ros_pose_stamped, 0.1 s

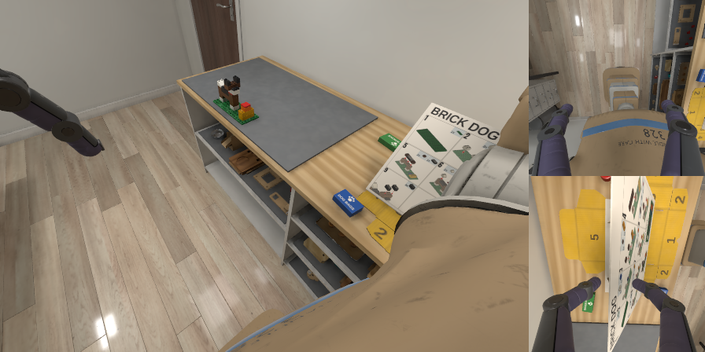R 15 -734 296, 0 0 -100, 0 100 0, 46, tips 0 -32 146, 0 31 147. L 278 51 466, 0 0 -100, 0 -100 0, 126, tips 0 75 146, 0 -74 147. Base. Head -38 48. Camera 80 -52 576, 53 -41 -74, -62 -79 0
right_pose: {position: {x: 0.0149, y: -0.7341, z: 0.2961}, orientation: {x: 0.002, y: 1.000, z: 0.000, w: 0.001}}
right_gripper: {position: 0.0457}
right_thumb: {thumb_x: 0.0000, thumb_y: -0.0317, thumb_z: 0.1459}
right_index: {index_x: 0.0000, index_y: 0.0306, index_z: 0.1467}
left_pose: {position: {x: 0.2776, y: 0.0512, z: 0.4656}, orientation: {x: -1.000, y: 0.000, z: 0.001, w: 0.001}}
left_gripper: {position: 0.1261}
left_thumb: {thumb_x: 0.0000, thumb_y: 0.0746, thumb_z: 0.1460}
left_index: {index_x: 0.0000, index_y: -0.0741, index_z: 0.1465}
base: {forward: 0.0000, left: 0.0000, turn_left: 0.000}
head: {pan: -0.663, tilt: 0.836}

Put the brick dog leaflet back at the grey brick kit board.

right_pose: {position: {x: 0.0115, y: -0.7349, z: 0.2710}, orientation: {x: 0.002, y: 1.000, z: 0.000, w: 0.000}}
right_gripper: {position: 0.0461}
right_thumb: {thumb_x: 0.0000, thumb_y: -0.0318, thumb_z: 0.1459}
right_index: {index_x: 0.0000, index_y: 0.0308, index_z: 0.1463}
left_pose: {position: {x: 0.2771, y: 0.0510, z: 0.4657}, orientation: {x: -1.000, y: 0.000, z: 0.001, w: 0.001}}
base: {forward: -0.0002, left: 0.0000, turn_left: 0.000}
